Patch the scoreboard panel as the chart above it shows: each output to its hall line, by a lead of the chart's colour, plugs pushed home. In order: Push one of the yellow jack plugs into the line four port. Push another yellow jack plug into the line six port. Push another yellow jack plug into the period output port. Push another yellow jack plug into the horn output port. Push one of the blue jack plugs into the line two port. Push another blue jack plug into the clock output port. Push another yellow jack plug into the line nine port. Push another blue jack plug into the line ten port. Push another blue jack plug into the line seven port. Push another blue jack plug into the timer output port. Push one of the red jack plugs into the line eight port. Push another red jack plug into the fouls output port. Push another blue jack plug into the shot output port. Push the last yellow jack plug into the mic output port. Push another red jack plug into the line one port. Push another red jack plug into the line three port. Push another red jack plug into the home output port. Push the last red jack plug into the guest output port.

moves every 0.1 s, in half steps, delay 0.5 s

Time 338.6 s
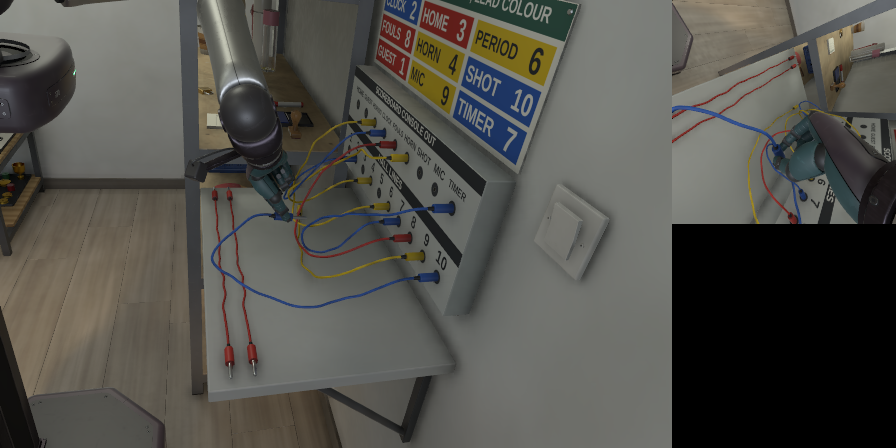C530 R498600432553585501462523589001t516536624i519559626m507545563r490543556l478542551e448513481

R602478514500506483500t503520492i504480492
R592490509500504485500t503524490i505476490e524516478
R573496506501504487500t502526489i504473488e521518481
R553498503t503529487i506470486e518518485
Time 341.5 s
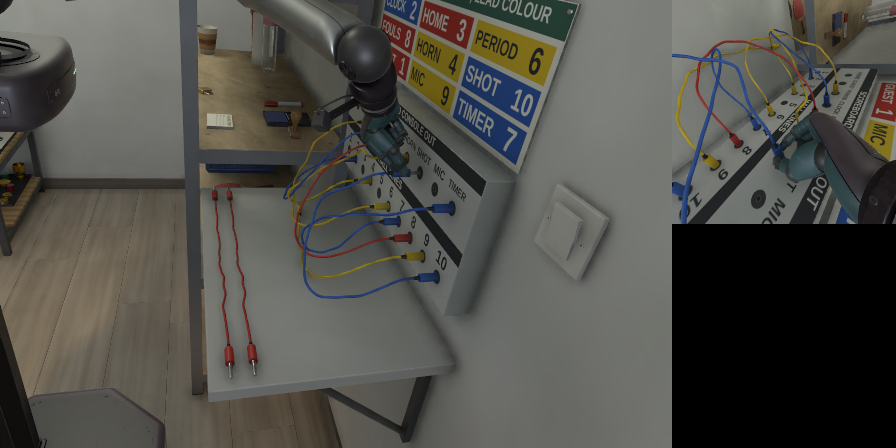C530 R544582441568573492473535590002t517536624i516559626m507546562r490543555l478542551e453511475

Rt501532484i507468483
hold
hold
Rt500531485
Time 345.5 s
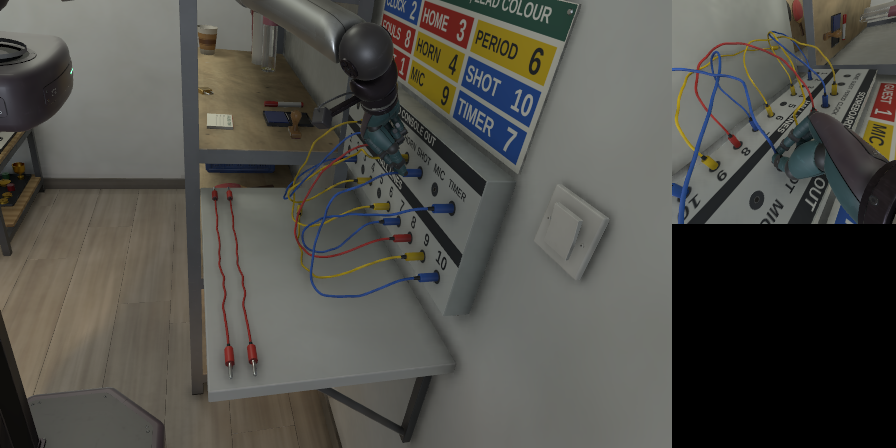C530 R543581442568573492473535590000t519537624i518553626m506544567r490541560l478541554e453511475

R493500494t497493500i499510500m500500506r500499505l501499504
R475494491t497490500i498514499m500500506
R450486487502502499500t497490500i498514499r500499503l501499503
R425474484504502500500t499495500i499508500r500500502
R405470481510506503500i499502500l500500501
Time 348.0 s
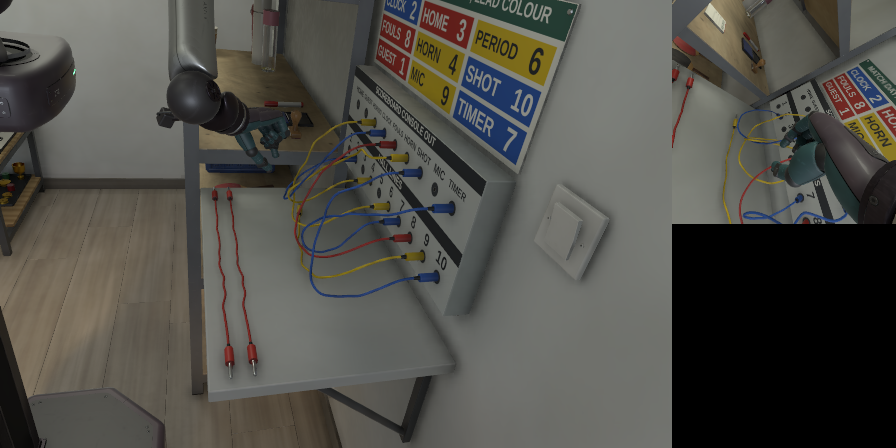C530 R482595463543588522526464590013t515527624i515567625m506544574r490540566l479539560e442494482

R462542547522532530500
R464542546522532530500
R466540545521532531500
R469540542519530531500
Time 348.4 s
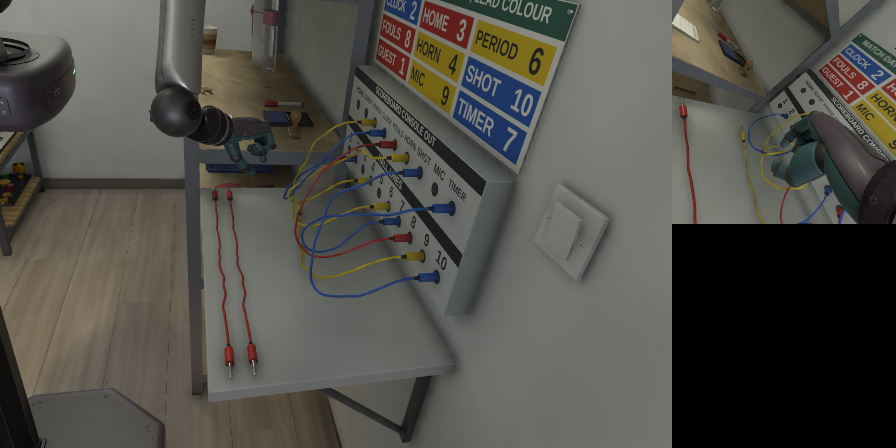C530 R475602472533590529549458577013t515527624i515567625m506544574r490540566l479539560e442495482

R471538541519530531500
R472538539518530534500
R472538539518530534500
R474538538518530534500
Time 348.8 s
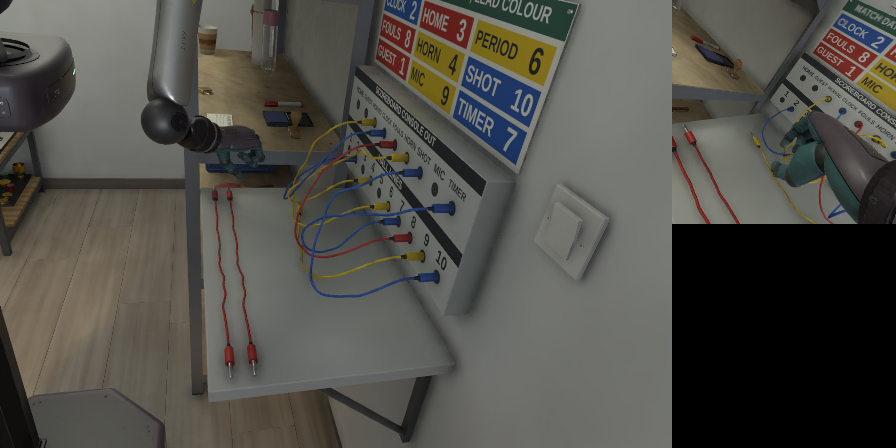C530 R469610481523591535569459560013t515527624i515567625m506544574r490540566l479539560e443497482

R476540537517530532500
R486546536517530532500
R500552534517530532500e520530490
R525562531516528530500
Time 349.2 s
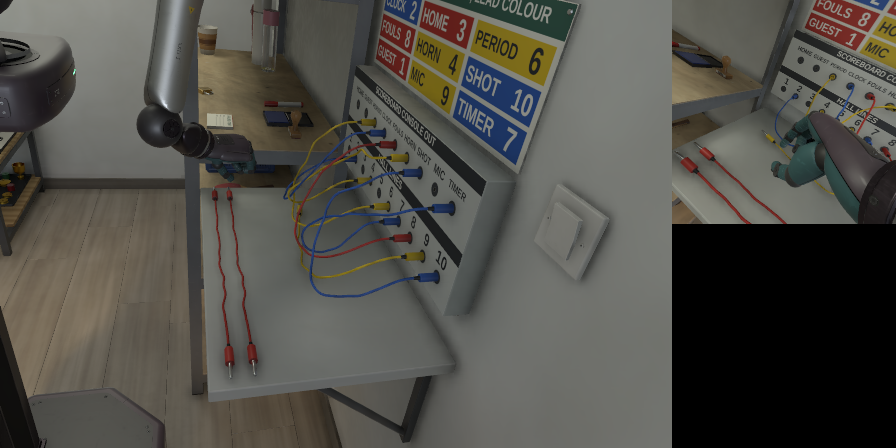C530 R463617489511590543587470540013t515527624i515567625m506544574r490540566l479539560e445498481

R547570527514526529500
R564570522512522525500
R576562518510516520500
R577546517506512515500
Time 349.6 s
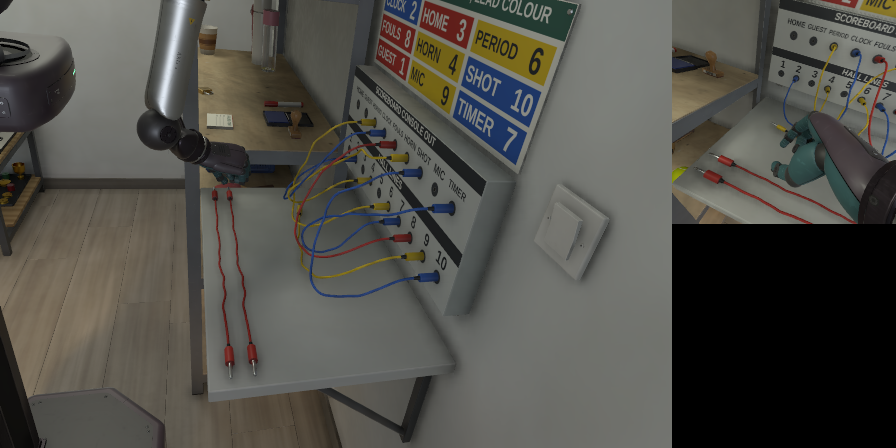C530 R461624495504587549596482524013t515527624i515567625m506544574r490540566l479539560e448502479

R577528517
R576514518501504504500
R573504517e508506488
R573500517
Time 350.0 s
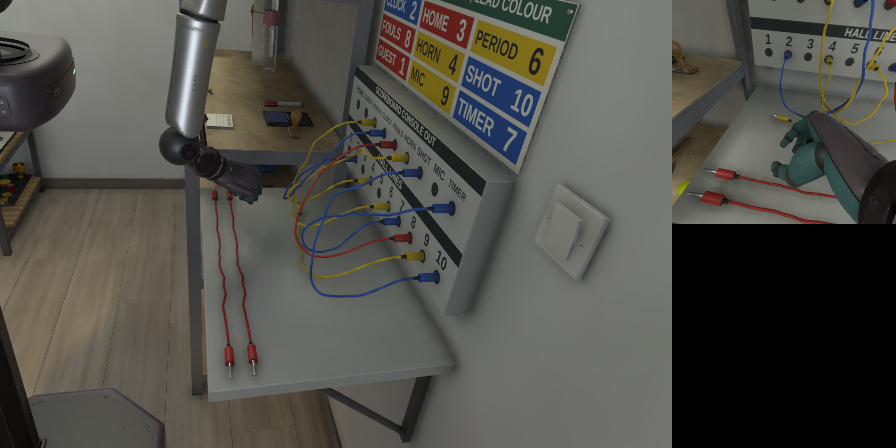C530 R470636500498583556599496510013t515527624i515567625m506544574r490540566l479539560e454509474

R573498517
R570498515
R563498514
R552496512
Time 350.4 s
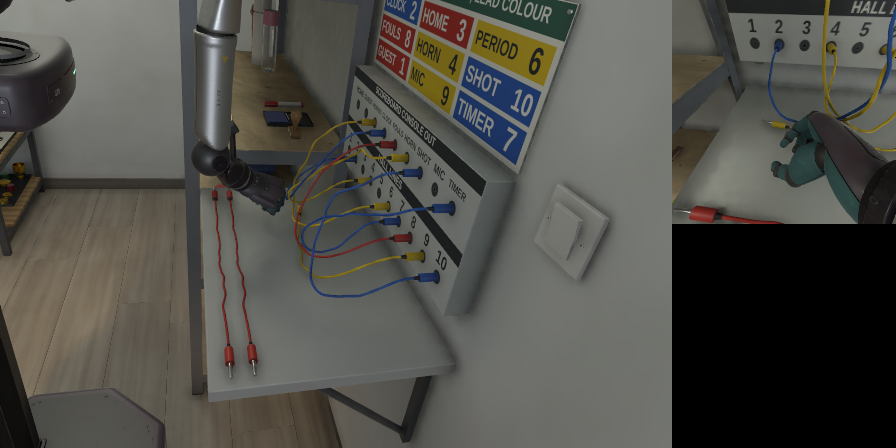C530 R483640503496582557600500507013t515527624i515567625m506544574r490540566l479539560e457512470

R538496509
R523496504
hold
R502498499
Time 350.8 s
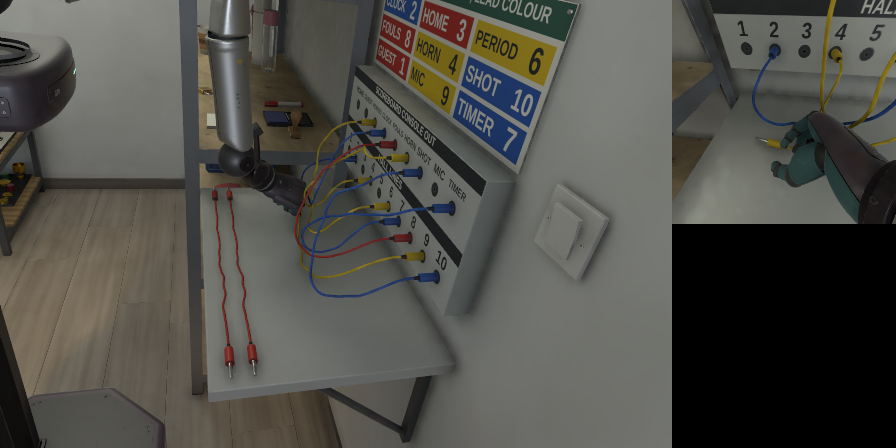C530 R495640506496582557600500507013t515527624i515567625m506544574r490540566l479539560e458513467

hold
hold
hold
R498510505
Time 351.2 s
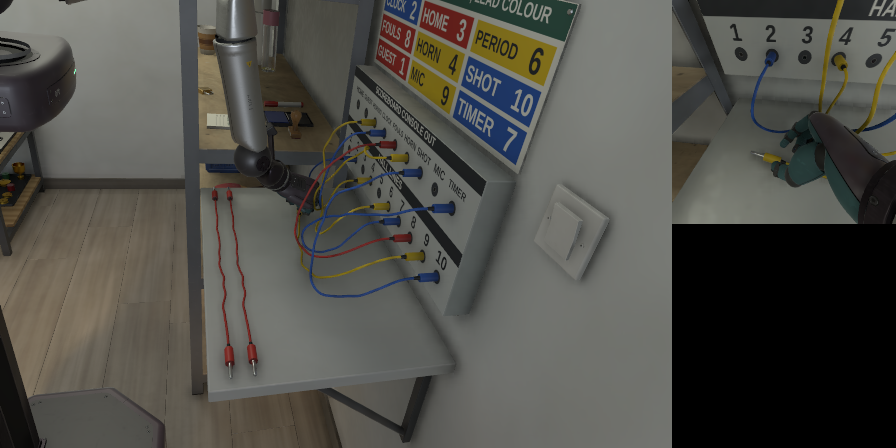C530 R501640508496582557600500506013t515527624i515567625m506544574r490540566l479539560e459513466

R498522511
R497532514
R496534512
R497528508
R497522503
hold
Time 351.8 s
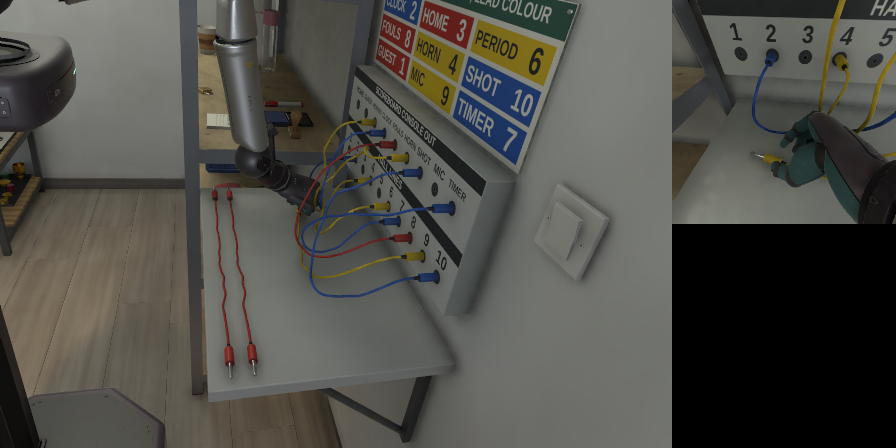C530 R501642509496582557600500506013t515527624i515567625m506544574r490540566l479539560e459515467

hold
hold
hold
R499502498t499504500i500496500
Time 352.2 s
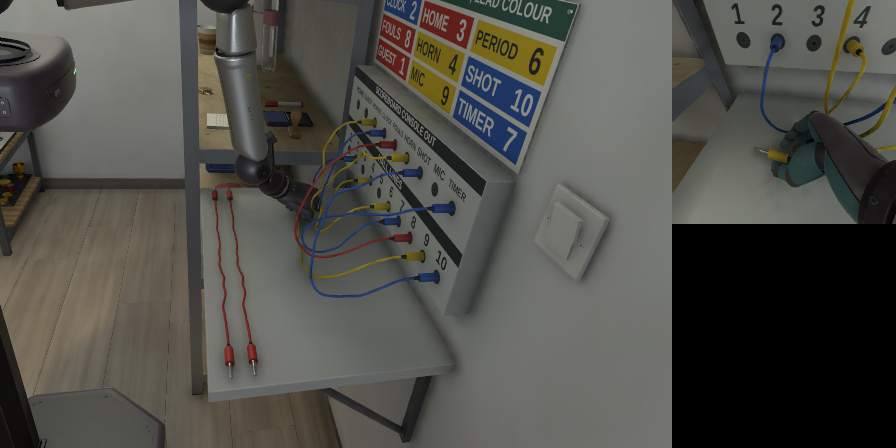C530 R500647511496582557600500507013t515527624i515567625m506544574r490540566l479539560e459520468

hold
Rt499504500i500496500
Rt499505500i500496500
Ri500495500
Rt499505500
Rt499505500i501495500
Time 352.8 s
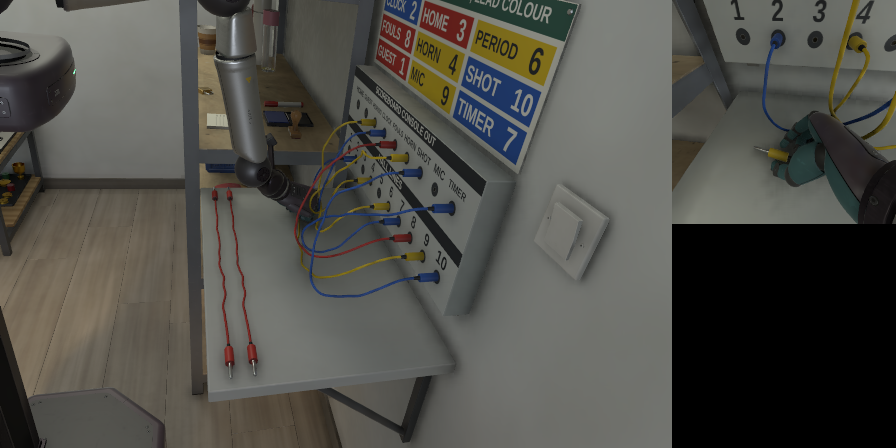C530 R500647511496582557600500507010t516529624i515564625m506544574r490540566l479539560e459521468

R497504497t498501500i500498500
Rt499514495i502486495m500500499r500500499l500500499
Rt501527489i504474488m500500497r500500497l500500497
Rt503536483i507466482l501500497
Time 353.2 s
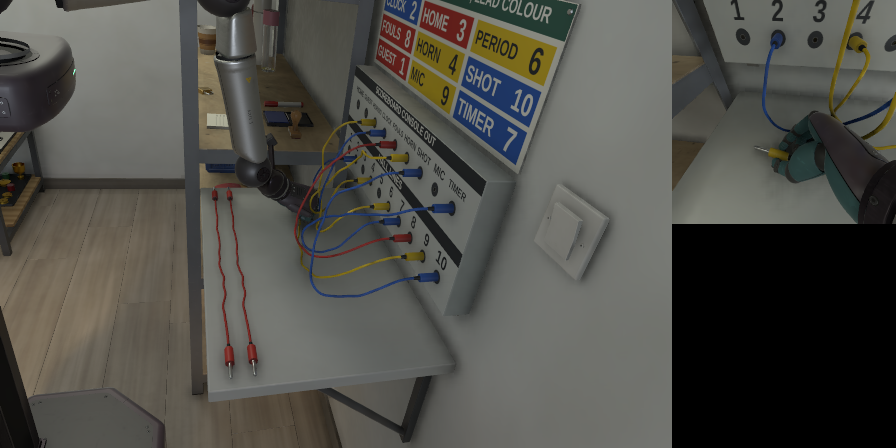C530 R501647511496582557600500506005t516532625i515560626m506544574r490540566l479539560e459521468

Rm500500497r500500497
R499502498t502534484m500500497r500500497l501501497
Ri506468483m500500497
Rm500500497r500500497l500500498
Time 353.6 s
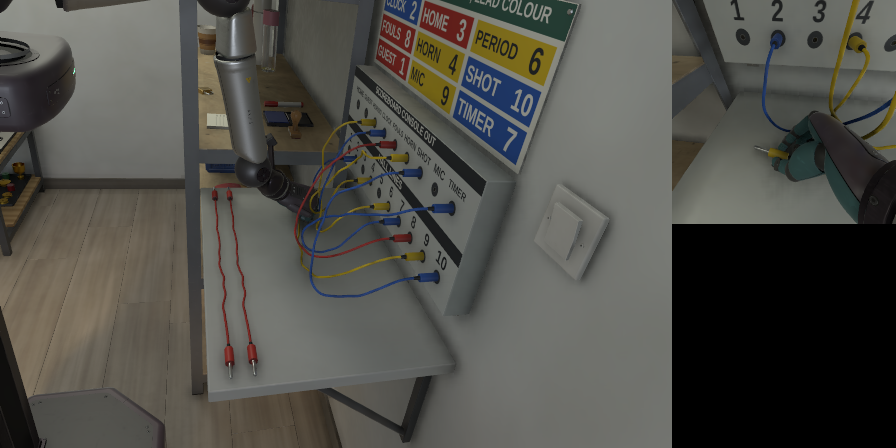C530 R500647511496582557600500506002t517534624i516558625m506544573r490540565l479539559e459521468

Rm500500497r500500497l500500498
R496496495
R491482495501502502500m500500497r499501497l500501498
R479464491500504504500e491460510
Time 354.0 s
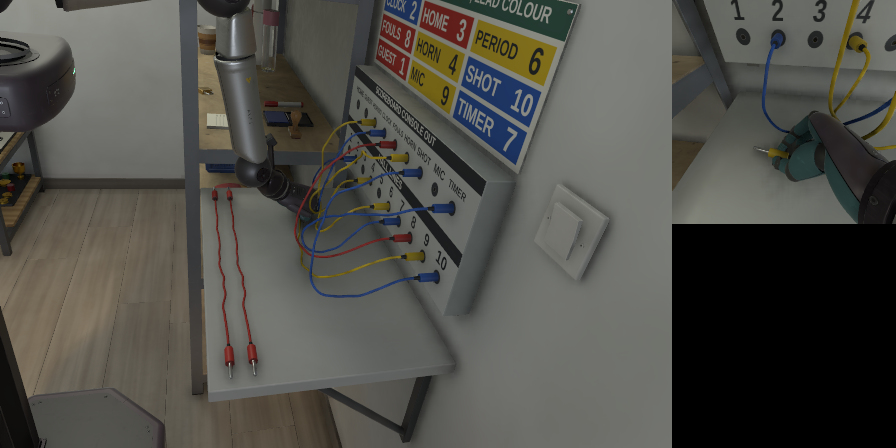C530 R501647511496582557600500507001t517535624i516557625m506544569r491540561l479540555e459521468

R464446484500508506500t503531486i506470485m500500497e487440511
R441436476499512509500t502524491i504478490m500501498r500501499l500501499
R420434465501520514500t501517494i503484494m500501498r500501499
R403436454503526518500t502521493i503480492l500501499
R393438445502530523500t502524491i503477490r500502499
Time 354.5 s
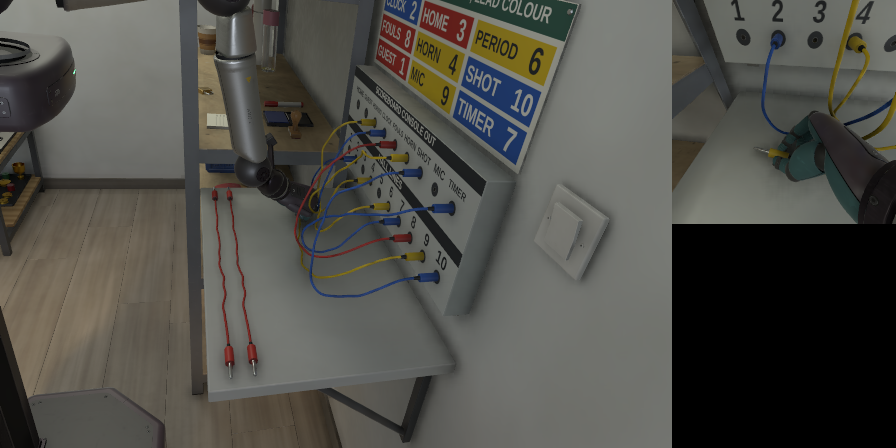C530 R499645511496582557600501506001t515535624i516557625m507544565r490541557l479541552e459519468

R388442439502534523500t503527489i504474488
R391446431503536525500t504530487i506471486e477430492
R403450418504536522500t505533484i506468483e486440482
R422456404504536522500t506534484i506467482
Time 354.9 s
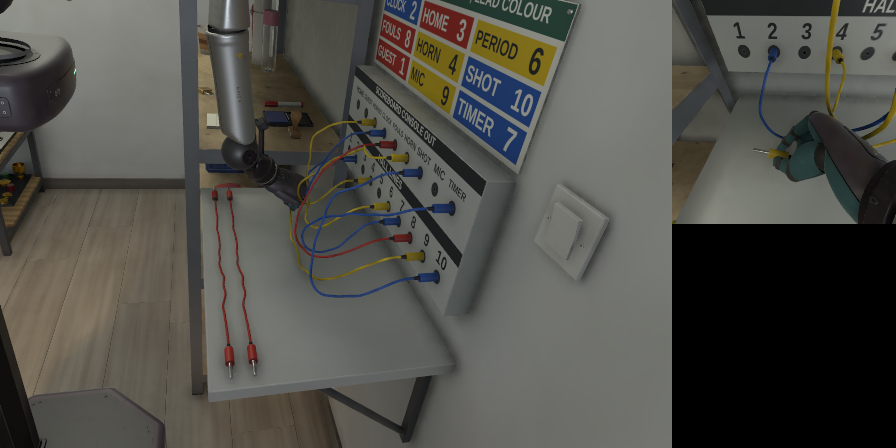C530 R490636507496582558600507498002t515534624i517558626m507545563r490542556l478542551e455505470

R446460388504536520500
R468464375505536517500i507467482
R486466366506536515500
R500464363506536515500t505528488i505473487
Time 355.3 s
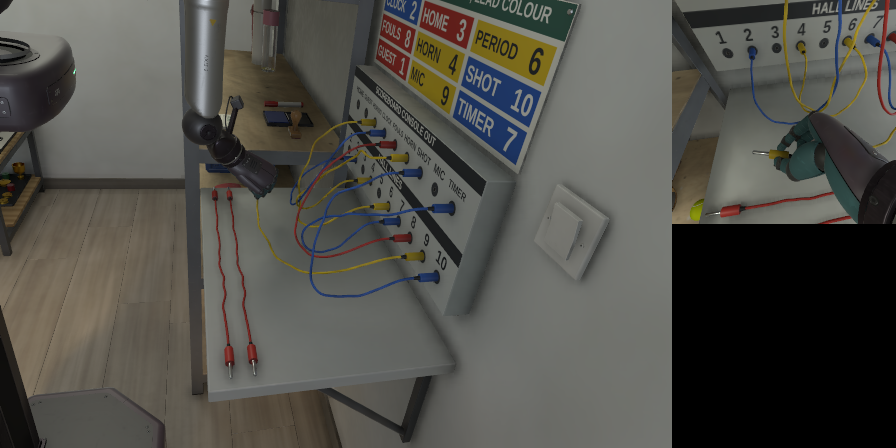C530 R470625495497580560595521476001t513535624i516557626m507545562r490543556l478542551e452493468

R514460366505536513500t503520493i503481492e511454391
R526456369506536510500t503517495i502483494e499444389
R539452373506536509500t503517494
R551450377505534507500
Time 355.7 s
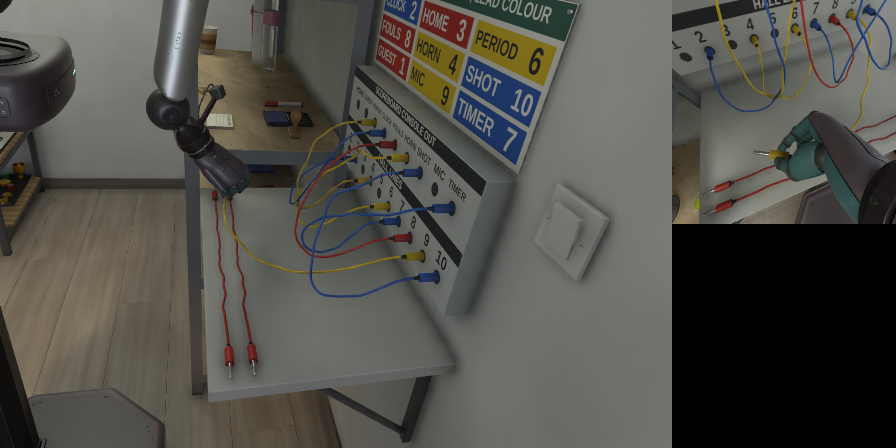C530 R463620478501579562586531459001t513535624i516557626m507545562r490543556l478542551e455486457

R560448384505534507500
R568446389504534505500
R578442397504532505500
R585440404503532503500
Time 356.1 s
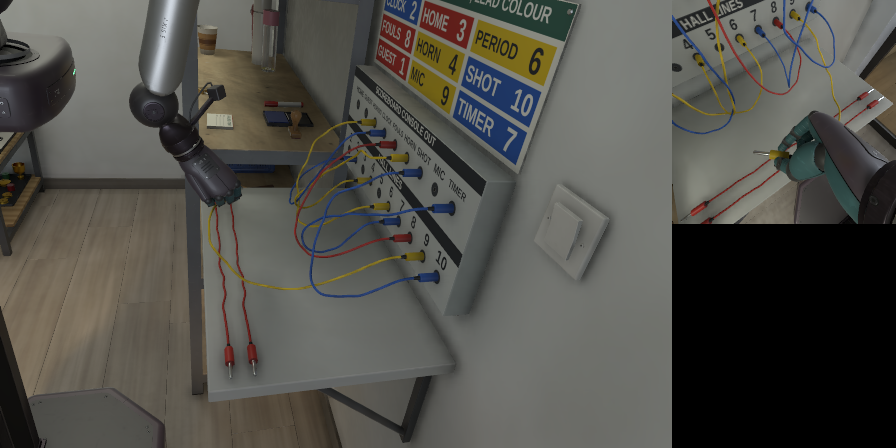C530 R466613456509577564573538443002t513535625i516558626m507545562r490543556l478542551e456478438

R590440411503532503500
R595440420503530501500
R598444432503530501500
R599450446502526499500
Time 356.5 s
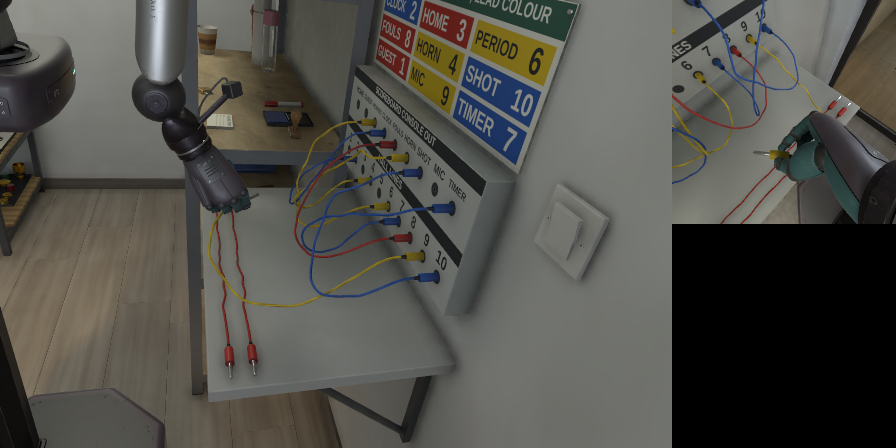C530 R477604437519575563559542431002t513535625i516558626m507545562r490543556l478542551e449466421

R601458467502524499500
R601466489502520499500
R602472507502518499500
R602476518502516499500
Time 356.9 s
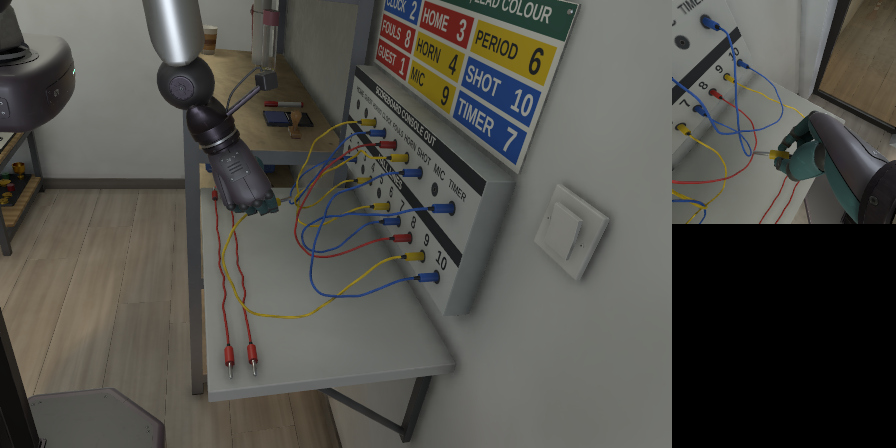C530 R493595422529575560545545423002t513535625i516558626m507545562r490543556l478542551e441460412

R602478525501514497500
R605478526501514497500
R597480524501512497500
R590482521502512499500
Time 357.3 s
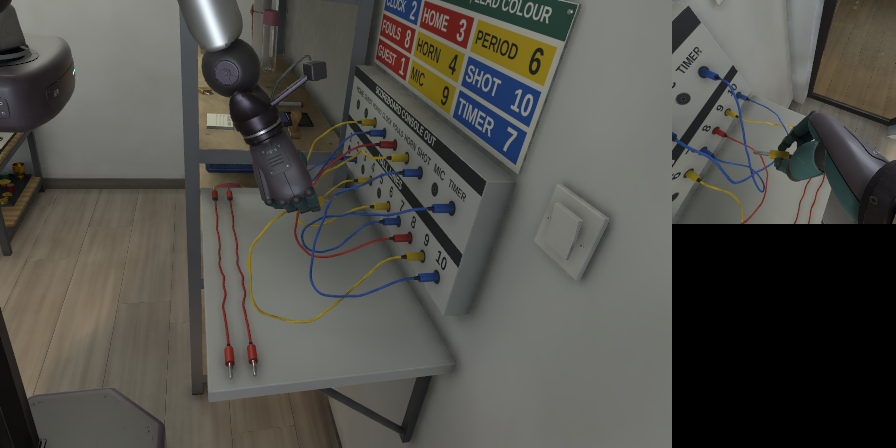C530 R511588416537574557534546418002t513535625i516558626m507545562r490543556l478542551e441460415

R571486517502510499500e524528527
R553488514
R531492507499506498500
R514494503
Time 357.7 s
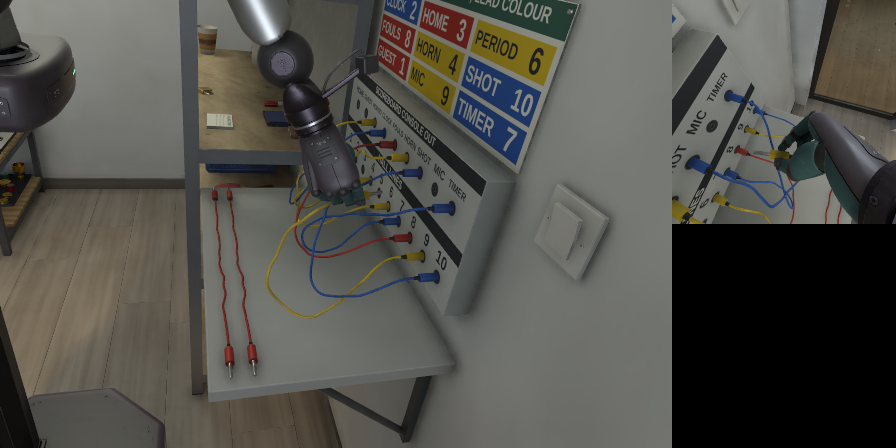C530 R529584420542573554527546416002t513535625i516558626m507545562r490543556l478542551e446464423

hold
R500498500500500500500
hold
hold
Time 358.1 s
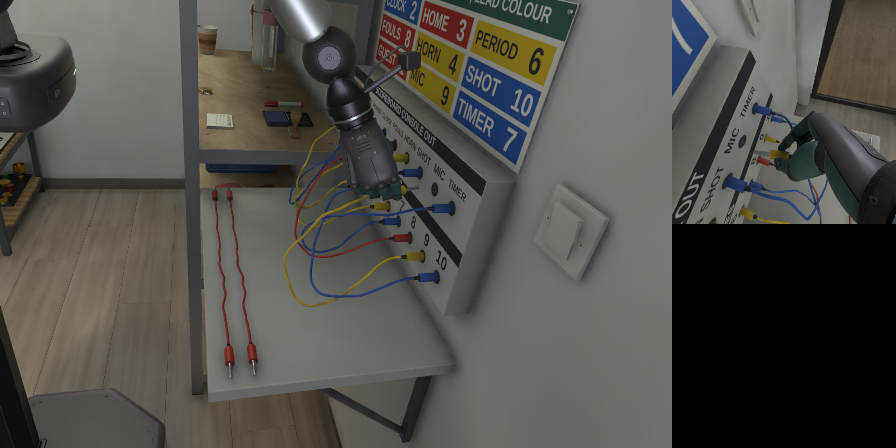C530 R541582423545572552523547415002t513535625i516558626m507545562r490543556l478542551e450468427

hold
R500498500500510504500
R502498499497518510500
R505498502498524511500t502517495i503482493
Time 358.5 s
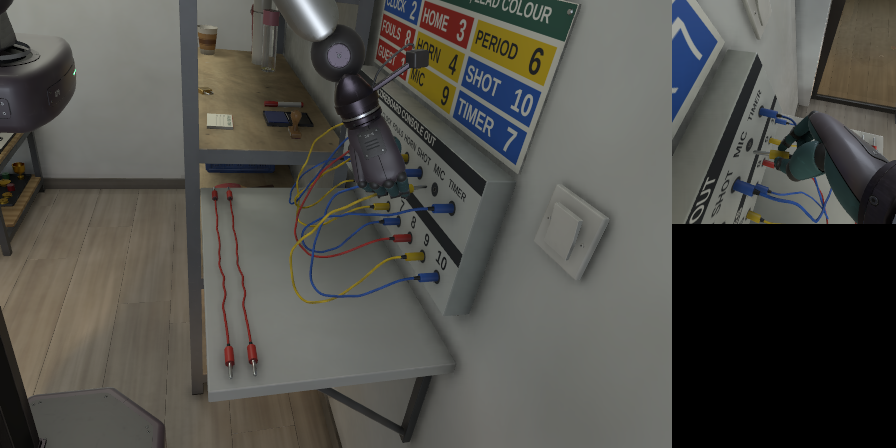C530 R542582423546572551522547414002t513535625i516558626m507545562r490543556l478542551e450468428

R505498502497522510500
R503498501498516507500
hold
hold
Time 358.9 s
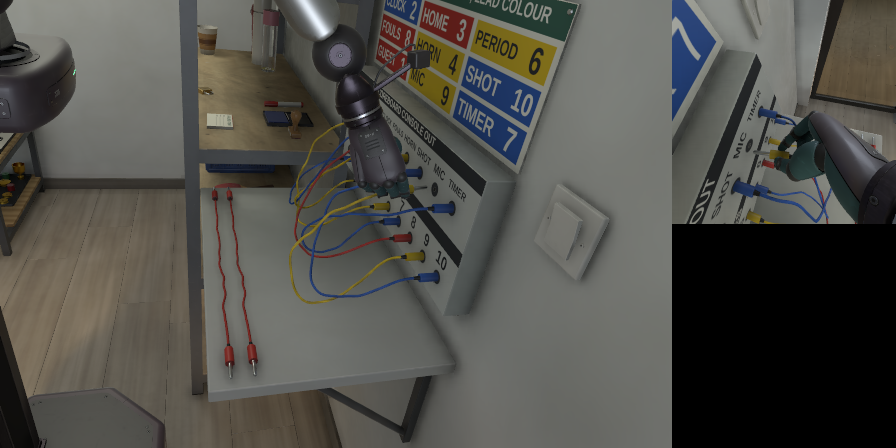C530 R543582423546574549518547414002t513535625i516558626m507545562r490543556l478542551e450469431

hold
hold
hold
hold
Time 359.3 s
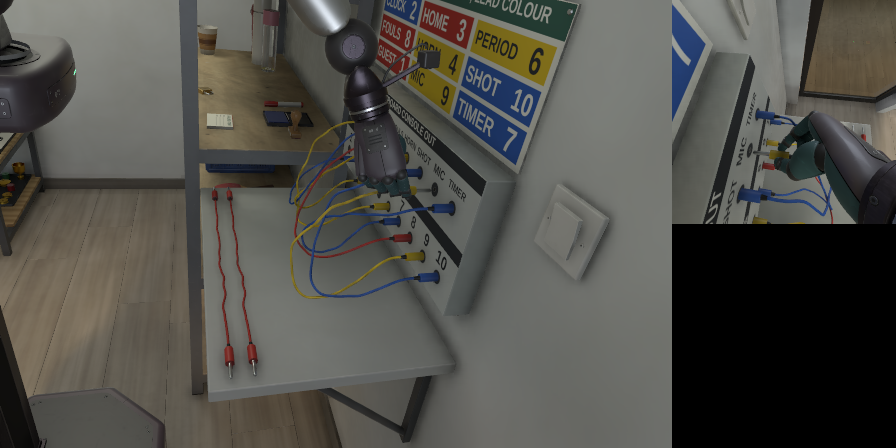C530 R544582423547577544506547412002t513535625i516558626m507545562r490543556l478542551e451471437

hold
R498498501
hold
hold
R504498500501500497500
R509498501500502496500
R513498501
R513498501
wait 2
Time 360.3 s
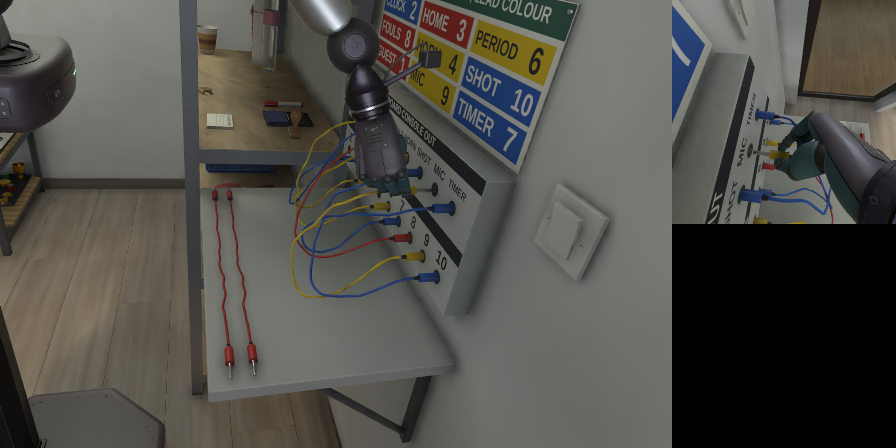C530 R544582424547576544506547412002t513535625i516558626m507545562r490543556l478542551e451471438

hold
R497500499
hold
hold
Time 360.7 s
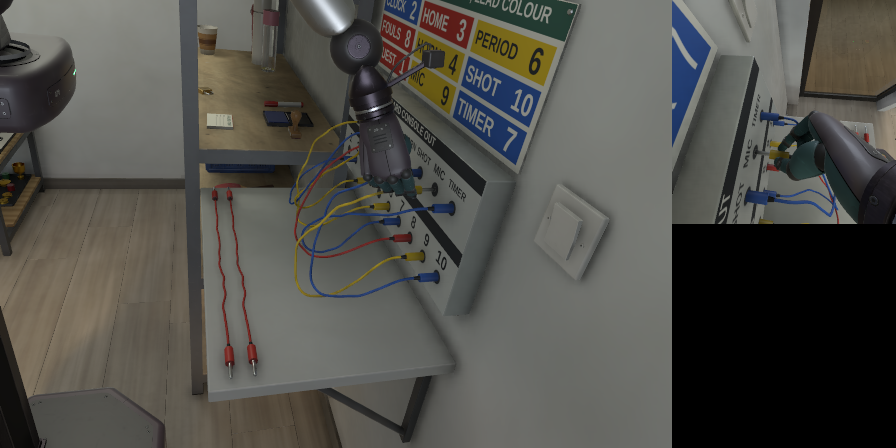C530 R546582424549576543506547412002t513535625i516558626m507545562r490543556l478542551e452472438

hold
hold
hold
hold
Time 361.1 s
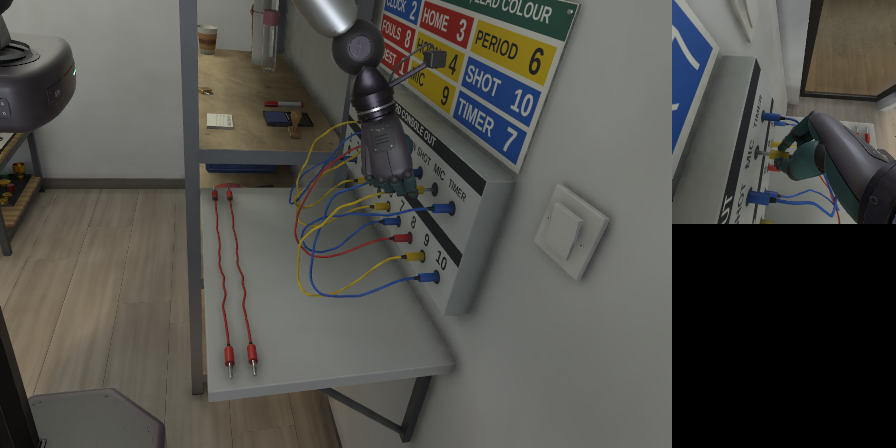C530 R546582424549576543506547412002t513535625i516558626m507545562r490543556l478542551e452472438

R497498499494490496500
R500498500488482492500
R500496500485476489500
R500496500485474489500
R499498498490482491500
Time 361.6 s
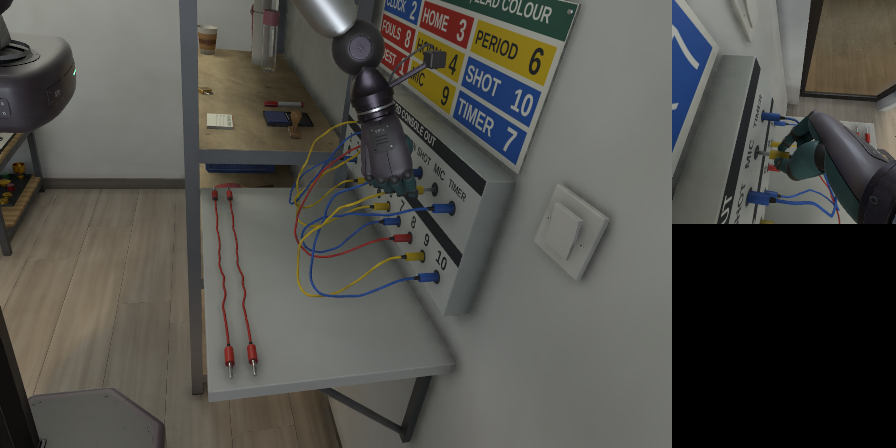C530 R546582424549576543506547412002t513535625i516557626m507545562r490543556l478542551e452472438

R497498499493490494500
hold
R498498501
hold
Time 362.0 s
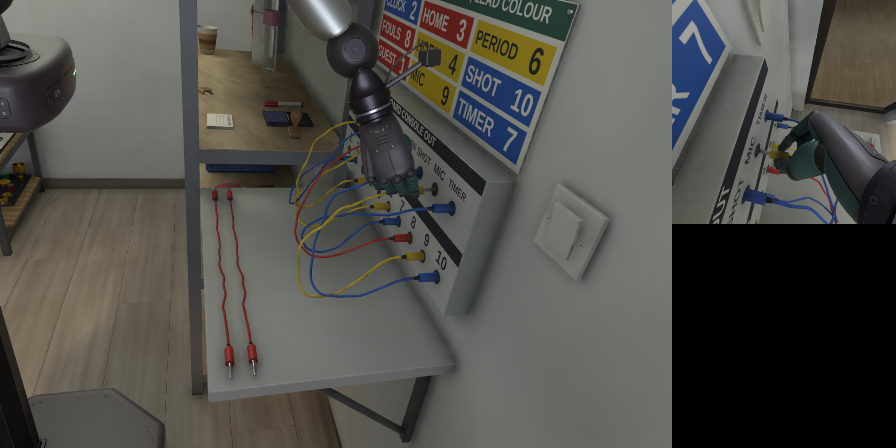C530 R547582424548576543519539410002t514535625i516558626m507545562r490543556l478542551e451472439

hold
R500498500t500517494
R501498502
R503498503
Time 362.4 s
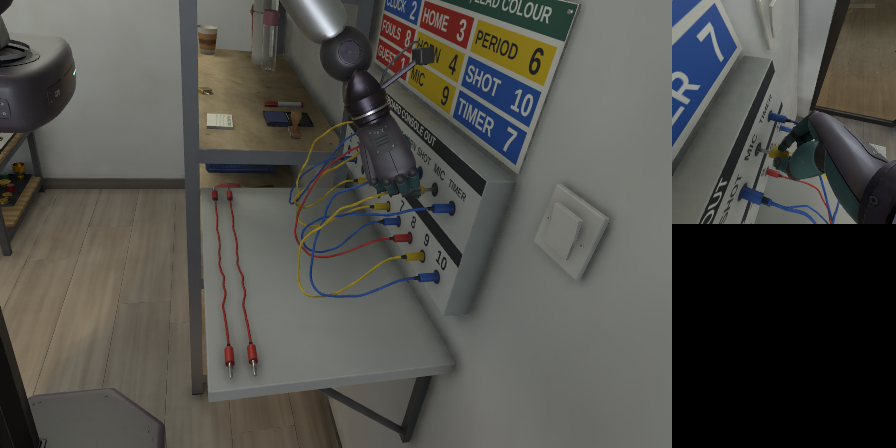C530 R547582424548576543523536410002t514535625i516558626m507545562r490543556l478542551e451472440

R505498502t500519493i504480492
R505498502t500522491i504477490
R505498502t501525490i504474488
Rt503526489i502474487
R501504504t502517493i501482491m500500501r500500501l500500501
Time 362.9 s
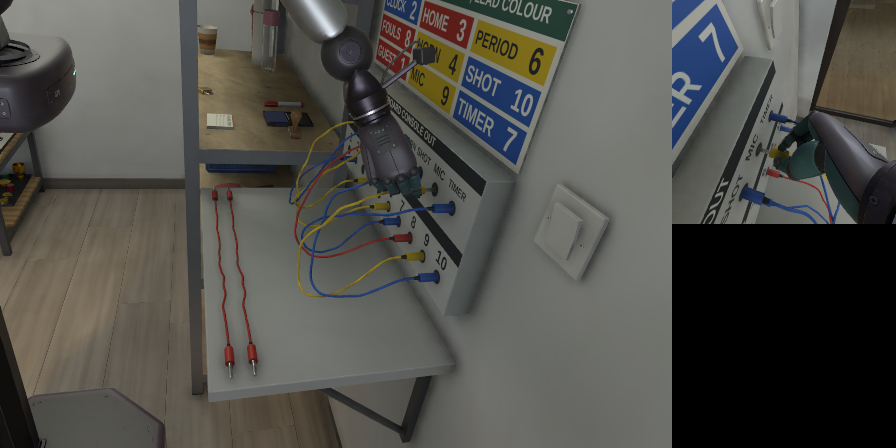C530 R547582424548576543523536410002t514535625i516558626m507545562r490543556l478542551e451472440

Rt504512496i501489495m500500502r500499502l501499501
Rt504506498i501494497m500499504r500499503l501499502
Rt503503499i500497499m500499504r500499503l501499503
Rm500499504r500499503l500499503
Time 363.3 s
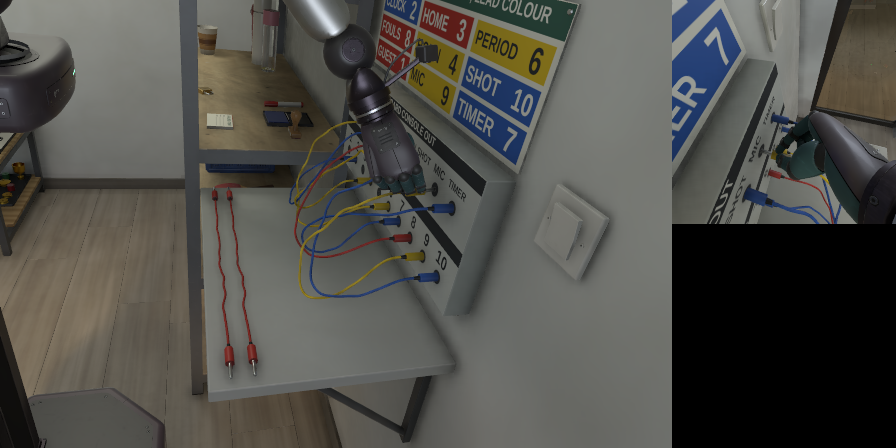C530 R548580424548576543523536410000t513541623i518552624m507545562r490543556l478542551e451472440

hold
Rm500500503r500499502l500499502
hold
hold
